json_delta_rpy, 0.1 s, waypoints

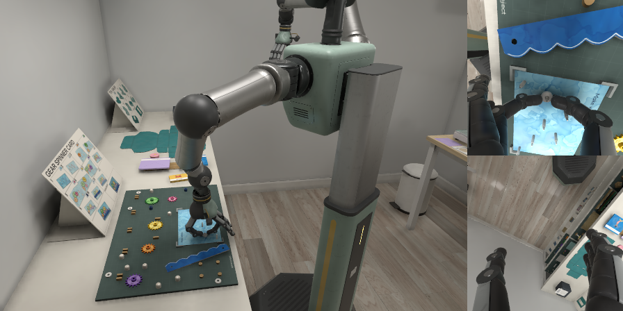R 557 -404 487, 0 0 -100, 0 100 0, 126, tips 0 -75 145, 23 74 147, 0 74 147, -23 74 147. L 183 439 20, -3 -5 -100, 50 87 -6, 12, tips 0 18 129, 23 -91 138, 0 -11 131, -23 -91 138. Base. Camera -521 987 744, 65 -63 -42, -69 -72 1

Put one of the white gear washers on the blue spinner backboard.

{"right": {"position": {"x": -0.1, "y": -0.1, "z": 0.3}, "rotation": {"roll": 0.0, "pitch": -0.1, "yaw": 0.0}}, "left": {"position": {"x": -0.1, "y": 0.4, "z": -4.7}, "rotation": {"roll": 0.0, "pitch": -0.1, "yaw": 0.0}, "grip": 0.00, "thumb": {"thumb_x": 0.0, "thumb_y": -3.2, "thumb_z": -1.4}, "index": {"index_x": 0.0, "index_y": 0.1, "index_z": 0.1}, "middle": {"middle_x": 0.0, "middle_y": 4.6, "middle_z": -1.8}, "ring": {"ring_x": 0.0, "ring_y": 0.1, "ring_z": 0.1}}, "base": {"forward": -0.1, "left": -0.5, "turn_left": 0.0}}
